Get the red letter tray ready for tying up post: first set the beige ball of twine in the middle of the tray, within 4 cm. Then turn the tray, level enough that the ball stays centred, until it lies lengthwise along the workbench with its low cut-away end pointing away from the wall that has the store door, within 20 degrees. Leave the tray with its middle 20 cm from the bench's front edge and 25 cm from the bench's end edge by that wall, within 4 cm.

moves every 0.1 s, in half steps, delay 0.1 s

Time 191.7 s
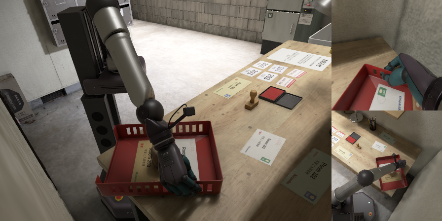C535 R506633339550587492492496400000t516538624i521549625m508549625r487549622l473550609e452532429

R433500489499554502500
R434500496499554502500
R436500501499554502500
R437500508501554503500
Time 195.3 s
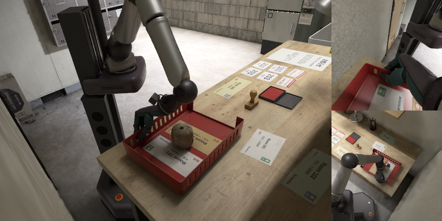C535 R464633395463587466427495568000t516539623i521550625m504550625r488549622l472549609e478526447

hold
Rt502532485i498483492m500493497r501494496l501500500
Rt500512496i499494498m500498499r500498499l501500500
Rt500499500i500501500m500501500r500501500l500501500
Rt501497500i501503500m501503500r500503500l500502500
Rt500496500i500505500m500505500r500505500l499505500
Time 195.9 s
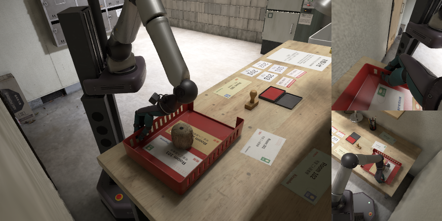C535 R464633395462586466427495568000t515537624i521552626m504551625r488550622l473550609e478526447

Rt500484500i500519500m500517500r500518500l499516501
Rt500474500i500529500m500528500r500529500l499529501
Rt500478500m500523500l500527501
Ri500514499m500516500l501515500
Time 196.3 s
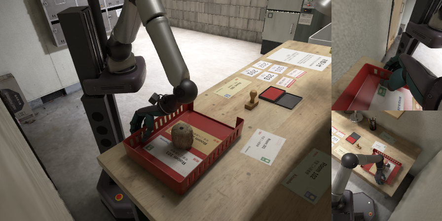C535 R464633395463587467427495568043t515517624i521576626m504574625r488574622l471574610e478526447

Rr500507500l501508499
hold
hold
hold
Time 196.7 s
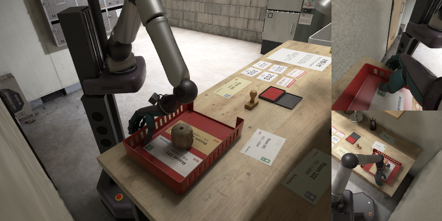C535 R464633395463587467427495568060t515509624i521584625m504584625r488584622l472586609e478526447

hold
R497496501
R497482501
R497460503
R497432507
R496408514
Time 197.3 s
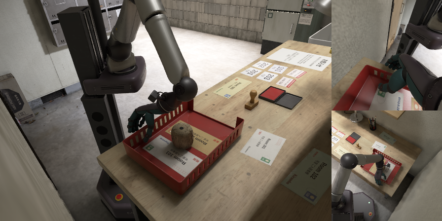C535 R464630395462586467427495568060t515509624i521584625m504584625r488584622l472586609e477525448

R494390522
R490382531
R487384542
R485394552
